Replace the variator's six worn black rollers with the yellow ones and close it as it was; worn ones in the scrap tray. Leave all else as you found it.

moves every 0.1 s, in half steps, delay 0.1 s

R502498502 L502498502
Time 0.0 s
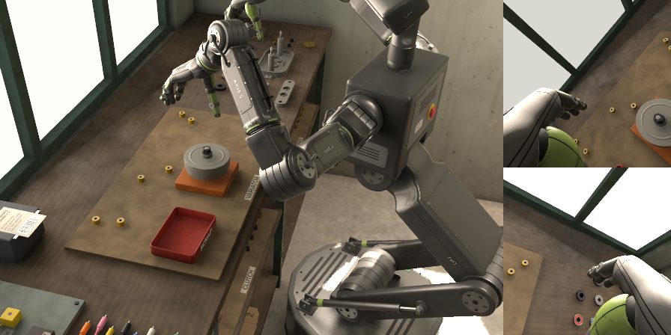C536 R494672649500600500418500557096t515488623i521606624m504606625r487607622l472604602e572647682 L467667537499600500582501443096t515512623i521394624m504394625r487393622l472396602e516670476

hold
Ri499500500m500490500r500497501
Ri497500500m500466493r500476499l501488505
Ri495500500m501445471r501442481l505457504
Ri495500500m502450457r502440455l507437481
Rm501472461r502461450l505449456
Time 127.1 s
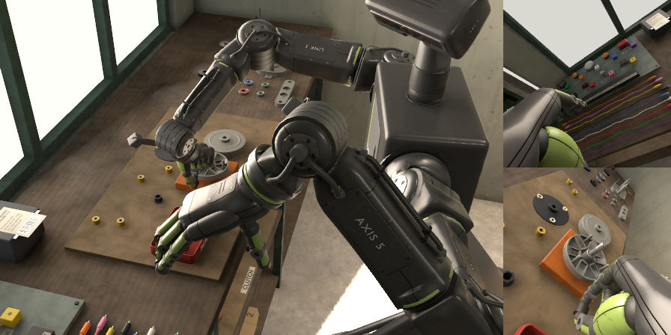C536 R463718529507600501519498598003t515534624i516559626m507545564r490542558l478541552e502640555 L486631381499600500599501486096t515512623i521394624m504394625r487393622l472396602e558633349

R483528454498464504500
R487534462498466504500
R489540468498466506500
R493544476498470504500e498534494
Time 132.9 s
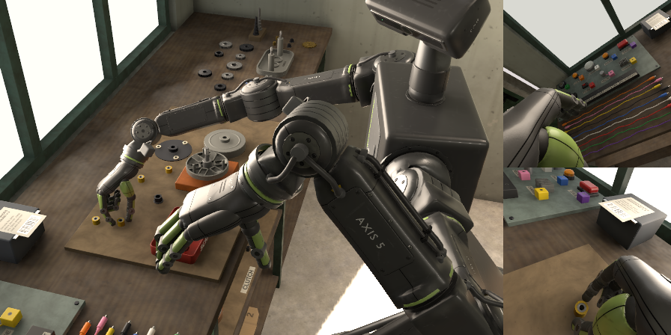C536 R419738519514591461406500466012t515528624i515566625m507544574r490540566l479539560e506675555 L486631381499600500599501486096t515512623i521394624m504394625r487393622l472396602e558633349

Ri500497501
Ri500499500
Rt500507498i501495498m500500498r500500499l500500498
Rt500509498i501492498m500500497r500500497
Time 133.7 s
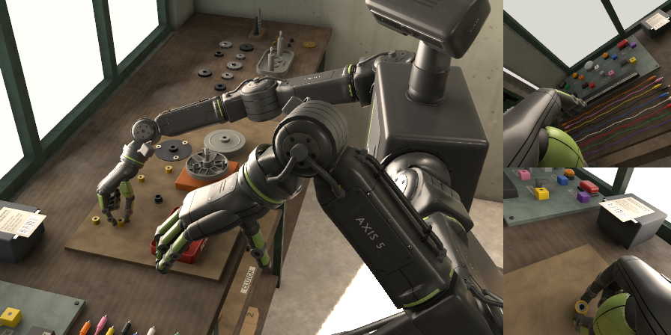C536 R419738519514591461406500466005t515533624i515562625m507544571r490540563l479539557e506675555 L486631381499600500599501486096t515512623i521394624m504394625r487393622l472396602e558633349

hold
R502496502
R502490502
R504474502502496502500
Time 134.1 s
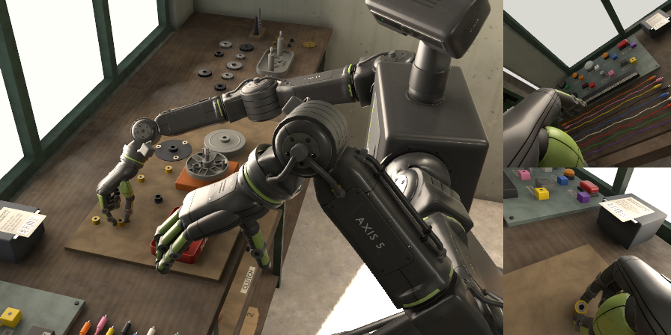C536 R419738519515591461406500466005t515533624i516562625m507544568r490541561l478540555e506675555 L486631381499600500599501486096t515512623i521394624m504394625r487393622l472396602e558633349

R506454506506488504500
R510440510510480506500
R514436514514474508500
R518442518518470510500
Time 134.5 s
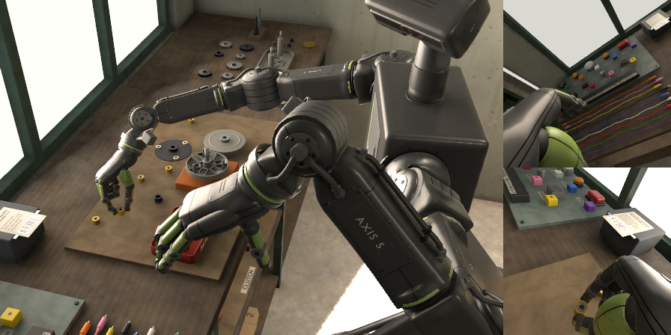C536 R420728521515594468410499455005t515533624i516562625m507544568r490541561l478540555e506670560 L486631381499600500599501486096t515512623i521394624m504394625r487393622l472396602e558633349

R521452524518470510500
R523458528516468512500
R527464527514468512500e509472532
R529470529514470512500
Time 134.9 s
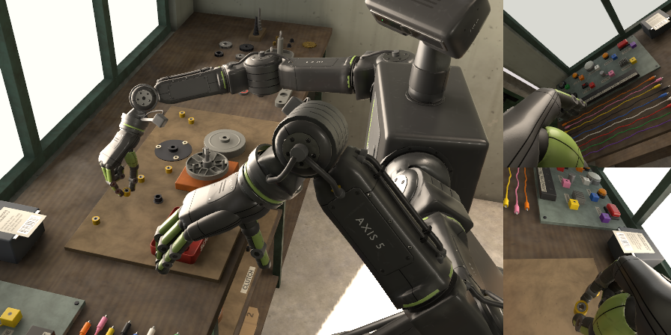C536 R424718526512598484423500436005t515533624i516562625m507544568r490541561l478540555e507664567 L486631381499600500599501486096t515512623i521394624m504394625r487393622l472396602e558633349

R529472531512470514500
R529476531512468516500
R529478531512468516500
R531482533510470516500
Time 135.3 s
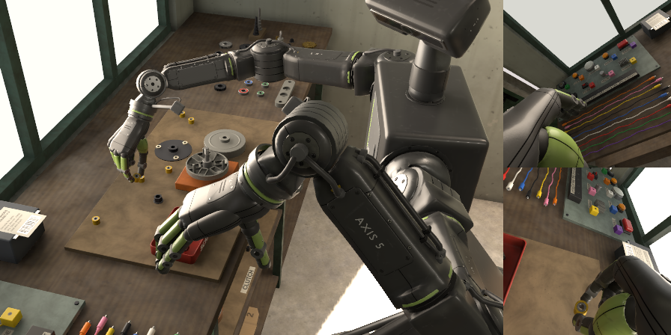C536 R429713533503600497441499420005t515533624i516562625m507544568r490541561l478540555e511660576 L486631381499600500599501486096t515512623i521394624m504394625r487393622l472396602e557633349

R533484535508470516500
R533486535508468518500
R533488535508468518500
R533490535506470518500
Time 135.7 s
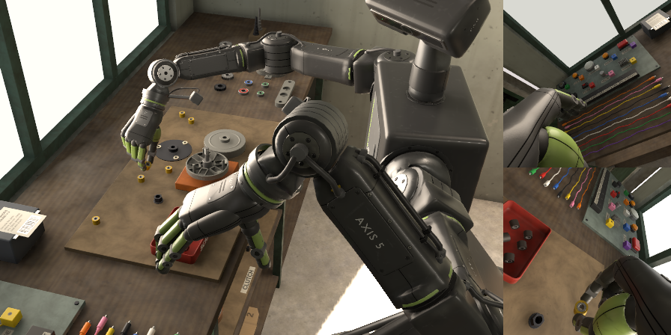C536 R435710541490599504461499408005t515533624i516562625m507544568r490541561l478540555e517659585 L486631381499600500599501486096t515512623i521394624m504394625r487393622l472396602e557633349

R533492537504470518500
R533494537504468518500e535502533
R533496537502470520500e535500533
R533496537502470520500
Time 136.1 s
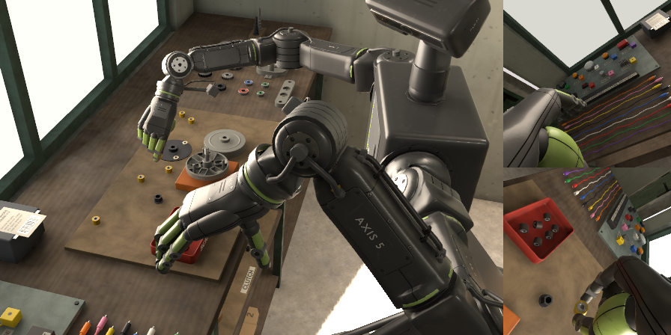C536 R442709548475597504484500401005t515533624i516562625m507544568r490541561l478540555e525660593 L486631381499600500599501486096t515512623i521394624m504394625r487393622l472396602e557634349

R533498537500468520500
R533500535500468520500
R533502537498470520500
R531504537496470518500
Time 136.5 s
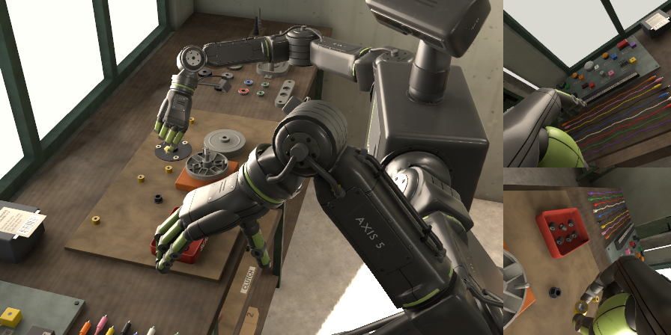C536 R448709556459591497507500400005t515533624i516562625m507544568r490541561l478540555e534661599 L486631381499600500599501486096t515512623i521394624m504394625r487393622l472396602e557633349

R531506537496468518500t502504499i500497499
R531508537494468520500
R529508535494470520500
R529510533494470518500
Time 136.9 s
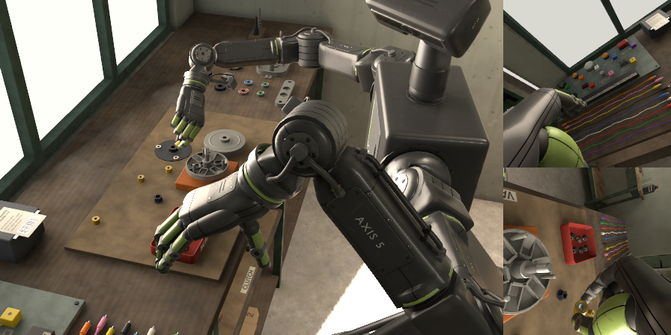C536 R454710564448584483530499405005t517533624i516562625m507544568r490541561l478540555e541664603 L486631381499600500599501486096t515512623i521394624m504394625r487393622l472396602e557633349

R529514531492468518500
R527518531490468518500
R523520528488470516500t499504499i500496499
R523524524488470516500
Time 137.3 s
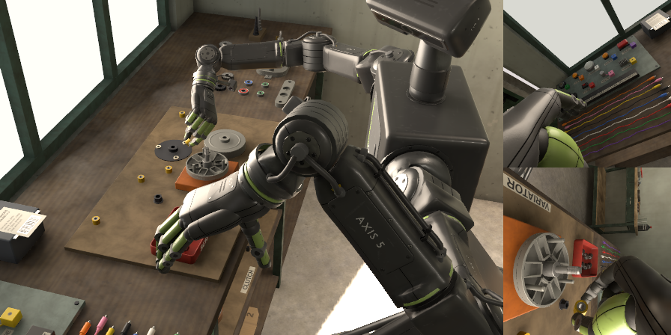C536 R459713570443575465551499414005t517533624i515562625m507544568r490541561l478540555e545668604 L486631381499600500599501486096t515512623i521394624m504394625r487393622l472396602e557633349

R518528518490470516500
R514526512490476512500
R510518506492482508500
R506510504
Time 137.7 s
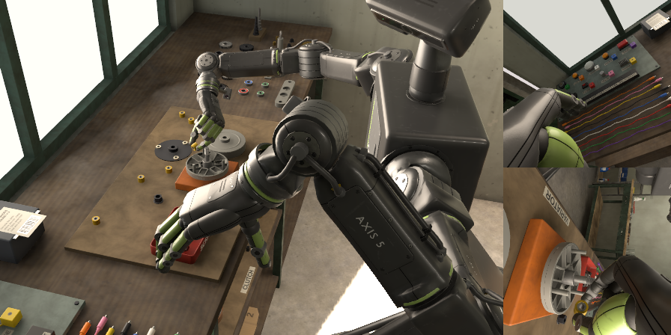C536 R463719573444565448567499426005t516533624i515562625m507544568r490541561l478540555e542672602 L486631381499600500599501486096t515512623i521394624m504394625r487393622l472396602e558633349

R502504502500496502500
Re498494500
hold
R502496500
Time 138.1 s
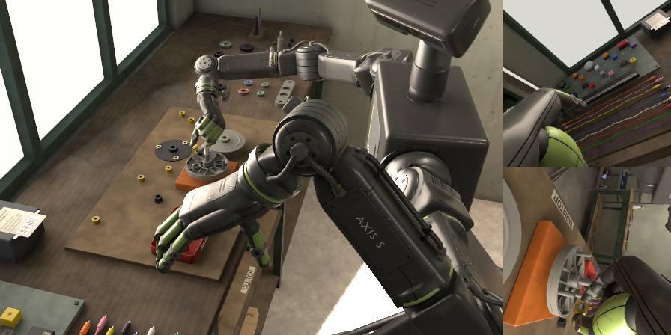C536 R463720573445564446570499428005t516533624i515562625m507544568r490541561l478540555e541673601 L486631381499600500599501486096t515512623i521394624m504394625r487393622l472396602e558633349

hold
R502500500
R504508500
R508516500
R508520500500502502500
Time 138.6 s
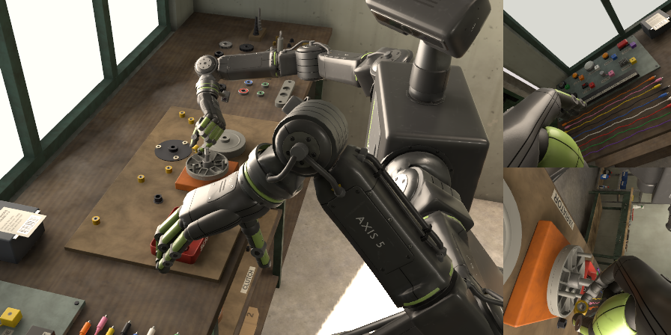C536 R463721573445564446570499428005t516533624i515562625m507544568r490541561l478540555e541673601 L486631381499600500599501486096t515512623i521394624m504394625r487393622l472396602e558633349

R508520500
R504512500
R500506498
R498502496
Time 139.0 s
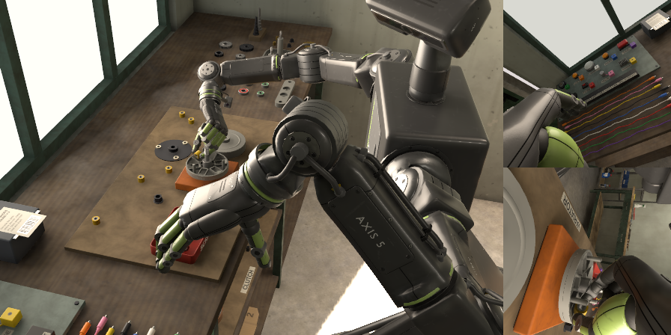C536 R464725573444564447569500428005t516533624i515562625m507544568r490541561l478540555e542675601 L486631381499600500599501486096t515512623i521394624m504394625r487393622l472396602e558633349

R498498496
R496498496
R498498496t499502500i500498500
R498498498t500499500i500500501
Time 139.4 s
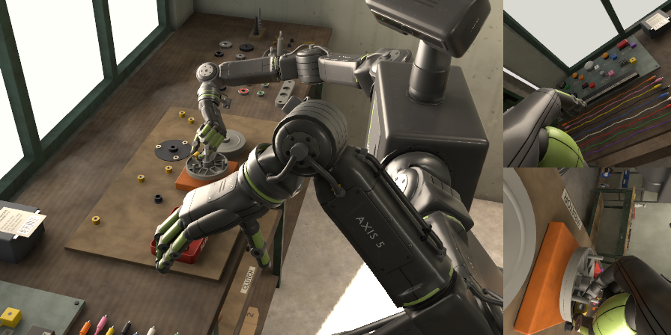C536 R463725572444564447569500428005t516533624i515562625m507544568r490541561l478540555e541675600 L486631381499600500599501486096t515512623i521394624m504394625r487393622l472396602e558633349

Rt500498500i500502500
R500498500t501496500i500504500
R502498502i500504499
Rt500497500i500502500m500500501r500500501l500500501
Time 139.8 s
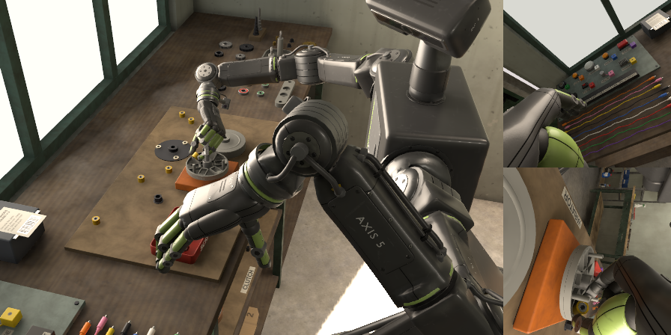C536 R463725572444564447569500428008t516531624i515564626m507544568r490541561l478540555e541675600 L486631381499600500599501486096t515512623i521394624m504394625r487393622l472396602e558633349

Ri500501500m500500502r500500502
hold
Rl500499501
R502496500i499501500
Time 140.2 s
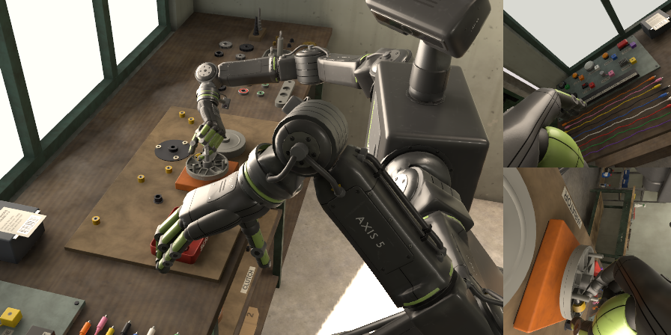C536 R463725572444564447569500428012t516528624i515566625m507544570r490541563l478540556e541675600 L486631381499600500599501486096t515512623i521394624m504394625r487393622l472396602e558633349

R502490500
R500482502
R498472506t499499500m500500502r500500501l501500501
R494466506m499500502r500500502l501500502
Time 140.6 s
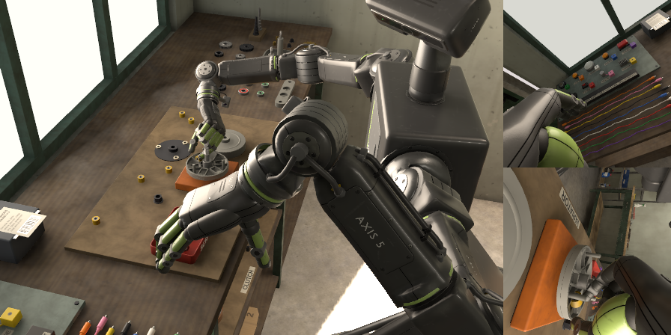C536 R463724572444564447569500428012t516528624i515567625m507544570r490541563l478539557e541674600 L486631381499600500599501486096t515512623i521394624m504394625r487393622l472396602e558633349

R494472506m499500502
R498484504m499500502r500500502l500500502
Rm500500502
R500498500m500500502
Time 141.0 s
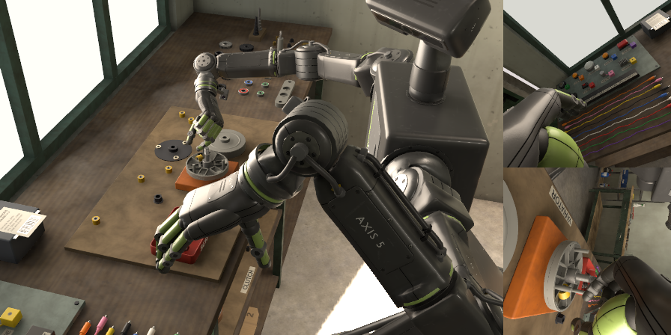C536 R462718573444564447569500428013t515527624i515567625m506543572r490541565l479539559e540672601 L486631381499600500599501486096t515512623i521394624m504394625r487393622l472396602e558633349

R496498496
R486496488
R463496469500502500500
R439496447502508498500e451494469
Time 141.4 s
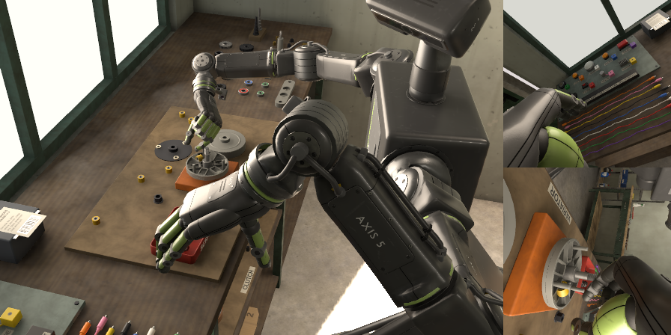C536 R460718572444564447569500428013t515527624i515567626m506543574r490540566l479539559e539673600 L486631381499600500599501486096t515512623i521394624m504394625r487393622l472396602e558633349

R418498428506518494500
R408498420510530488500
R408502416514546480500
R414502420515560474500
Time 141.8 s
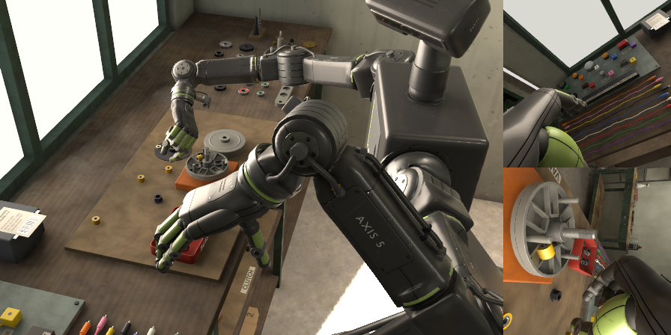C536 R443718558442569456559499419013t515527624i515567626m506543574r490540566l479539559e527672591 L486631381499600500599501486096t515512623i521394624m504394625r487393622l472396602e558633349

R424504426513570468500
R433504435509576464500e457472459
R441504445505580460500e455466451
R447506455499580460500e455470441
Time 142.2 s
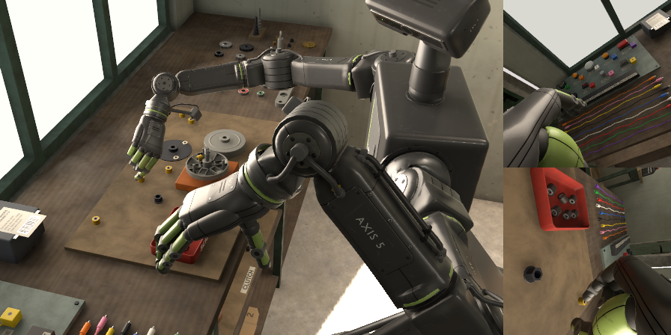C536 R426720543449585492514499401013t515527624i515567626m506543574r490540566l479539559e517668582 L486631381499600500599501486096t515512623i521394624m504394625r487393622l472396602e558633349

R453508461493580462500e455476433
R457508469487578462500e460482425
R461508473481580464500e466492421
R465510477475578469500e472500419
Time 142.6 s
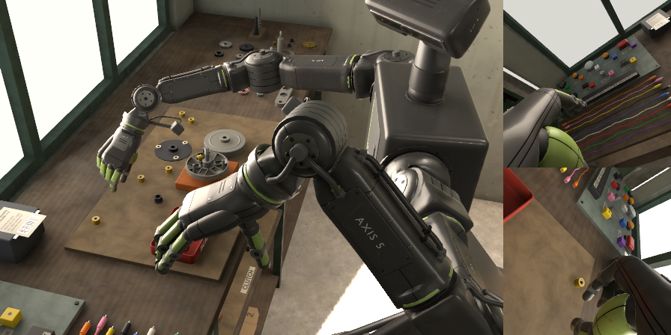C536 R416723534479597509456499410013t515527624i515567626m506543574r490540566l479539559e507663567 L486631381499600500599501486096t515512623i521394624m504394625r487393622l472396602e558633349

R470512479471578473500
R474514483469578477500
R478516484466578483500
R482518486462578487500
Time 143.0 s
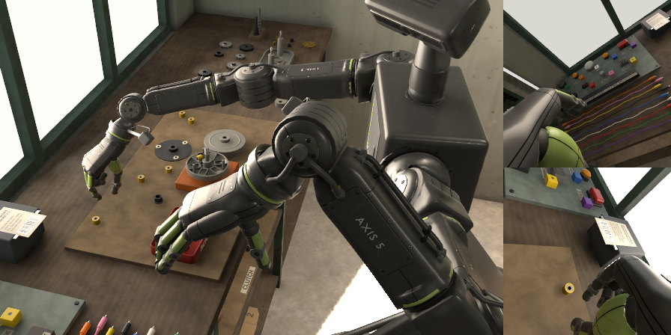C536 R410726528503600493413499450013t515527624i515567626m506543574r490540566l479539559e502664551 L486631381499600500599501486096t515512623i521394624m504394625r487393622l472396602e558633349

R484520486462574491500
R488518488466566497500
R496514492474550499500e505498526
R500508494482532500500e500492514
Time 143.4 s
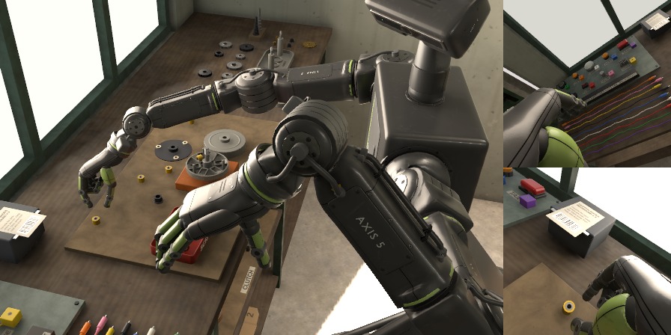C536 R405730524499594466400499503013t515527624i515567626m506543574r490540566l479539559e503667553 L486631381499600500599501486096t515512623i521394624m504394625r487393622l472396602e558633349

hold
R502498500498504500500
hold
hold
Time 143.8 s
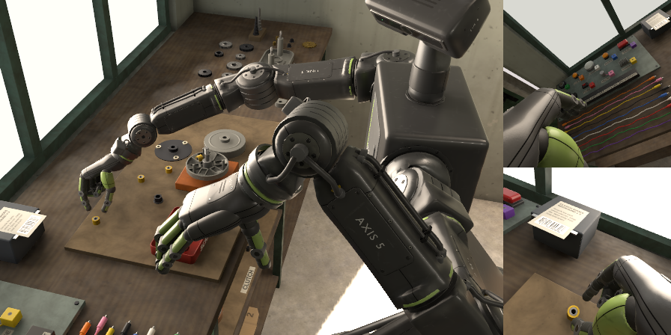C536 R405731523493591459401500517013t515527624i515567626m506543574r490540566l479539559e503666556 L486631381499600500599501486096t515512623i521394624m504394625r487393622l472396602e558633349

hold
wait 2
R502494502
hold
hold
